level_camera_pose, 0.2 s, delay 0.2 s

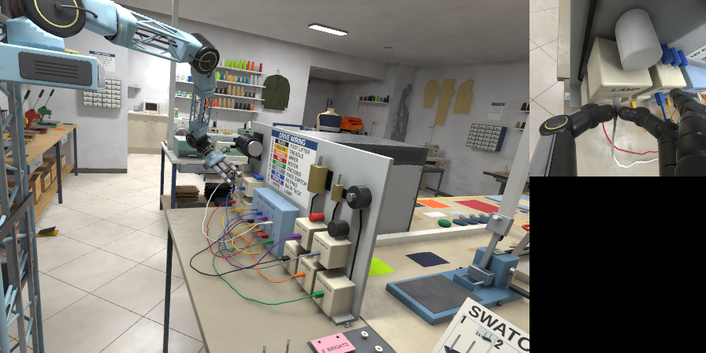R -122 396 1457, 72 67 -18, 17 -42 -89, 4, tips 0 -17 160, 30 94 176, 0 11 161, -30 94 177. Base. Camera 565, 3 24 97, 99 -11 0
R470599614572567482517458411004t500500500i500500500m500500500r500500500 B500500500

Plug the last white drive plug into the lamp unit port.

R470599614572567482517458411000t500520486m500470477
